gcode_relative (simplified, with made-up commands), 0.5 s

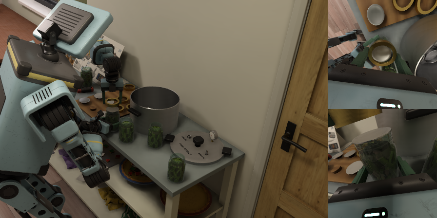R 414 132 46, 86 48 -20, 48 -88 -2, 75. L 415 147 157, 1 0 -100, 96 -29 1, 72. Base. Camera -151 -1441 1082, 42 76 -49, 89 -44 7

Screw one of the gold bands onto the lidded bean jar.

T1 G91 G1 X0.0 Y0.0 Z0.0 A0.0 B0.0 C0.0 S69.0
T2 G91 G1 X-4.3 Y-12.8 Z-30.3 A0.1 B0.1 C-3.5 S63.0
